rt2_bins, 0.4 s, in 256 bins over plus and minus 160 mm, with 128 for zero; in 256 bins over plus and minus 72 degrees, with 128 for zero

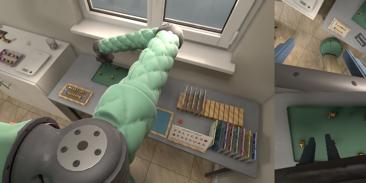R 820 -31 860, 17 -2 -98, -10 -100 0, 23. L 678 425 1415, 0 0 -100, 0 -100 0, 110. Base. Camera 46 -337 1783, 51 7 -85, 7 -100 -4

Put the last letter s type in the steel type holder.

0 152 96 109 127 126 115 202 128 128 128 128 128 128 0 128 128 128
